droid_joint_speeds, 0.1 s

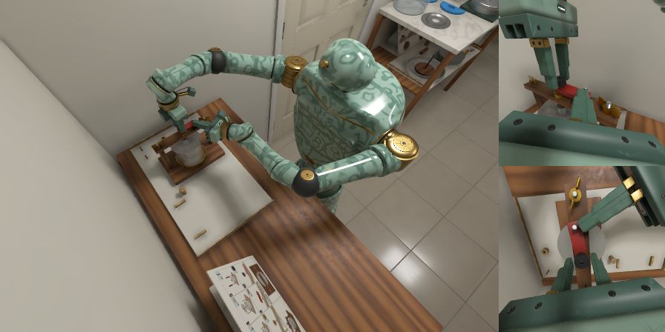R joints 109 45 -77 73 148 -144 -102, 565 -340 244, 0 0 -100, -14 99 1, 33. L joints 98 -14 -97 77 13 -36 86, 502 -325 229, 49 -86 -14, -86 -45 -24, 0. Torso joints 286. Base. Camera 710 313 1004, -28 -40 -87, -79 61 -2

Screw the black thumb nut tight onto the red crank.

[-0.02, -0.03, 0.02, -0.05, 0.00, -0.03, -0.08, 1.00, 0.00, 0.00, 0.00, -0.01, 0.00, 0.01, 0.00, 1.00, -0.001, 0.000, 0.000, 0.00]
